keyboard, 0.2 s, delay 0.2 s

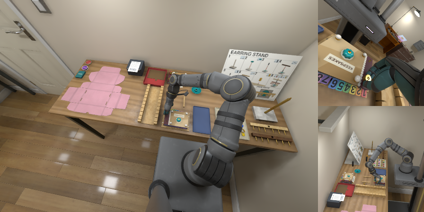R 60 669 346, 1 100 0, -48 0 -88, 13, tips 12 24 104, 17 51 106, 4 50 105. Base. Head 9 60. Camera 709, 0 86 50, 100 0 0

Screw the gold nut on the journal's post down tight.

> d1 q20 z3 thumb 0 -2 0 index -1 3 0 middle 0 3 0
